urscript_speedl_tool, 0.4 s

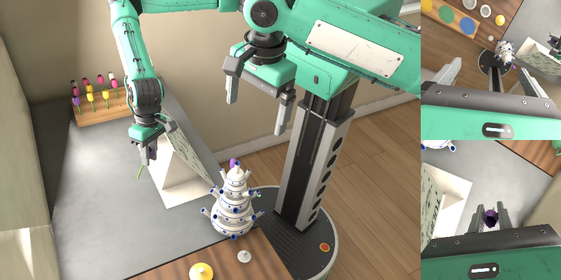R -160 792 755, -3 98 -20, -49 -19 -85, 24. L 92 443 546, -1 100 0, -68 -1 73, 110. Base. Camera 1862, 1 69 73, 100 -2 0

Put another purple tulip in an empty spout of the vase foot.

speedl(in_tool([0.240, -0.002, 0.003, -0.11, -0.14, 0.04]), a=5) # right
rq_move(202) # right
speedl(in_tool([0.000, -0.001, 0.000, 0.00, 0.00, 0.00]), a=5) # left
rq_move(0) # left
set_base([0.000, 0.000, 0.000])
